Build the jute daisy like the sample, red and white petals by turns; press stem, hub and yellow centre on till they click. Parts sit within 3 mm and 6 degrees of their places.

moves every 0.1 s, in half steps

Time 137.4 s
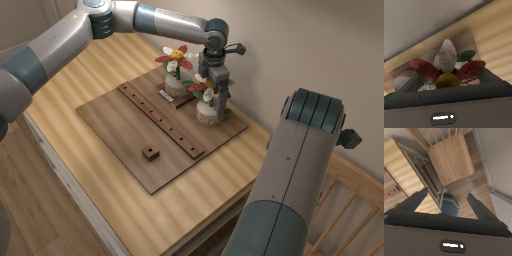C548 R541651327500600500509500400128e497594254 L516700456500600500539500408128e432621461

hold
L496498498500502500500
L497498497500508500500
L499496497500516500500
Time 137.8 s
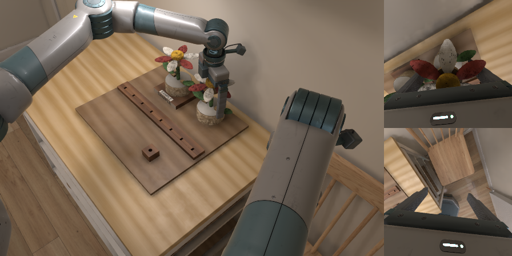C548 R541651327500600500509500400128e497594254 L516700456500600500537500407128e432621461

L499496497501522498500
L499496497501520498500
hold
hold
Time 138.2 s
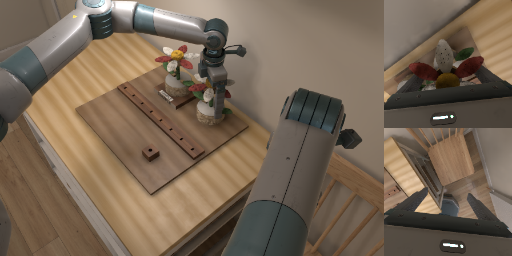C548 R541651327500600500509500400128e497594254 L516700456500600500528500404128e431621462

hold
hold
L498476499
L496452498
L499410497e504468495
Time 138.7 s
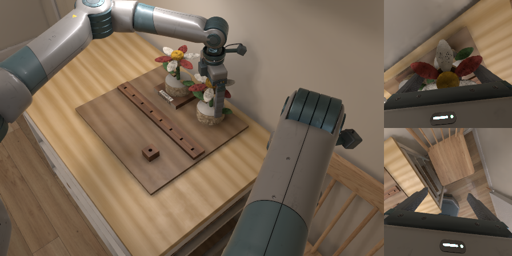C548 R541651327500600500509500400128e497594254 L516697456500600500528500404128e431621462

L497376497e508452492
L499350497e509442489
L493344495e507442488
L468356478
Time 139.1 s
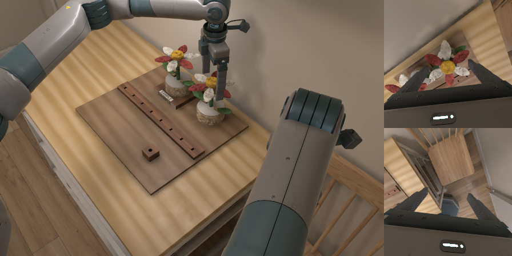C548 R541651327500600500509500400128e497594254 L516676456501600500528500404128e430612461

L440378458
L409410438
L394438428
L406466435
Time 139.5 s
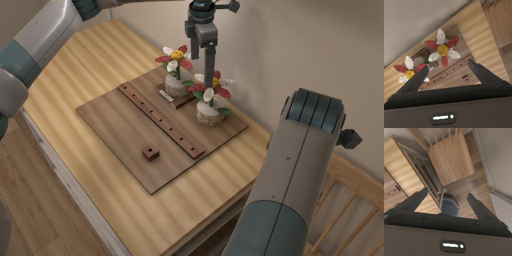C548 R541651327500600500509500400128e497594254 L505659448501600500528500404128e422608464

L427482450
L458494470
hold
L492498492
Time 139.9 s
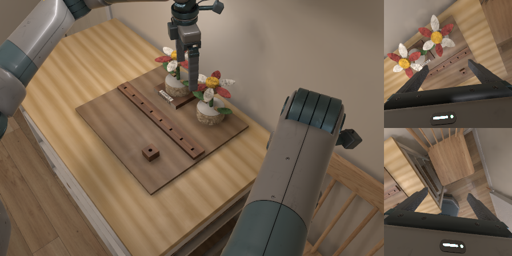C548 R541651327500600500509500400128e497595255 L496657442501600500528500404128e416609466

hold
hold
hold
hold
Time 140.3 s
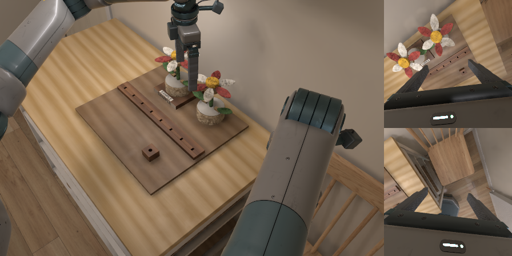C548 R541651327500600500509500400128e497595255 L496657442500600500528500404128e416609466

hold
hold
hold
hold
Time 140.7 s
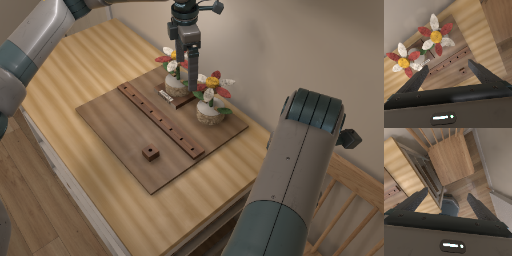C548 R541651327500600500509500400128e497595255 L496657442500600500528500404128e416609466

done
